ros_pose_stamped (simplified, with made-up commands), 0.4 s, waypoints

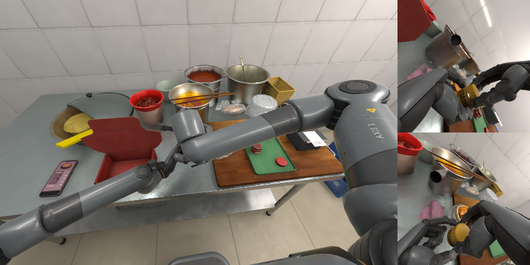R 493 -60 177, -1 2 -100, 83 -55 -2, 39, tips 15 17 123, 26 72 125, 6 74 125, -14 42 56. L 490 -55 141, -3 -100 1, -99 3 12, 24, tips 16 -20 123, 26 -76 125, 6 -45 63, -14 -43 56. Base. Head -8 46. Camera 130 -11 628, 69 -10 -72, -14 -99 0
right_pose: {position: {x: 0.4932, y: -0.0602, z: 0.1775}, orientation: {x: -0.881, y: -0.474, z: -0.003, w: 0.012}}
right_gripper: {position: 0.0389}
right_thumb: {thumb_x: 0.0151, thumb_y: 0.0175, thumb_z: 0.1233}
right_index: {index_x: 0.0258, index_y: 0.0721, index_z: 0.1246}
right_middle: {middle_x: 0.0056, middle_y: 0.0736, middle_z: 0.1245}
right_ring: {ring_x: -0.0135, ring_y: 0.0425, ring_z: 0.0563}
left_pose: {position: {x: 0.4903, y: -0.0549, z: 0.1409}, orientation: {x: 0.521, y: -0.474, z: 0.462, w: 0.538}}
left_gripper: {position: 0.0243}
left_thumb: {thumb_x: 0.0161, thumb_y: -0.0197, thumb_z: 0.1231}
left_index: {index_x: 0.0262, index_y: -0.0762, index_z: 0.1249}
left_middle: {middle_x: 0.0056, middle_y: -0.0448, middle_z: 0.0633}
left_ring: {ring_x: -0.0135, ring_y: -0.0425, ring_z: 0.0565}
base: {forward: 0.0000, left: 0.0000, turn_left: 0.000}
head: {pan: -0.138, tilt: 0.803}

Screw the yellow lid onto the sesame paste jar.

right_pose: {position: {x: 0.4930, y: -0.0602, z: 0.1779}, orientation: {x: -0.850, y: -0.527, z: -0.002, w: 0.011}}
right_gripper: {position: 0.0245}
right_thumb: {thumb_x: 0.0204, thumb_y: 0.0407, thumb_z: 0.1183}
right_index: {index_x: 0.0249, index_y: 0.0619, index_z: 0.1228}
right_middle: {middle_x: 0.0056, middle_y: 0.0619, middle_z: 0.1209}
right_ring: {ring_x: -0.0134, ring_y: 0.0425, ring_z: 0.0562}
left_pose: {position: {x: 0.4910, y: -0.0536, z: 0.1410}, orientation: {x: 0.525, y: -0.469, z: 0.468, w: 0.535}}
left_gripper: {position: 0.0271}
left_thumb: {thumb_x: 0.0160, thumb_y: -0.0175, thumb_z: 0.1232}
left_index: {index_x: 0.0262, index_y: -0.0786, index_z: 0.1250}
left_middle: {middle_x: 0.0056, middle_y: -0.0449, middle_z: 0.0633}
left_ring: {ring_x: -0.0134, ring_y: -0.0426, ring_z: 0.0564}
base: {forward: 0.0000, left: 0.0000, turn_left: 0.001}
